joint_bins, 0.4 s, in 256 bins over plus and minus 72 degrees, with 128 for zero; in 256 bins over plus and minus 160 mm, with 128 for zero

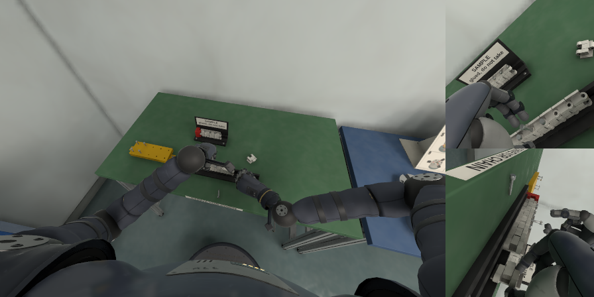R joints 61 39 -122 117 -46 -53 40, 444 -49 57, 90 2 -43, 0 100 3, 10, tips 16 30 125, 15 66 125, 7 44 66, -10 42 59, -22 41 53. L joints 18 24 -42 125 4 -92 41, 449 98 97, 2 4 -100, -99 12 -1, 26, tips 15 -27 124, 24 -68 125, 6 -68 125, -10 -41 66, -21 -39 60. Torso joints 769. Base. Head 7 54. Camera 123 8 651, 59 7 -81, 12 -99 0

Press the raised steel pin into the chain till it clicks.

129 128 129 127 134 132 129 0 128 128 128 128 128 128 128 128 128 128 128 128 128 128 128 126 129 127 126 126 132 129 69 128 128 128 128 128 128 128 128 128 128 128 128 128 128 128 128 128 128 128 128 128
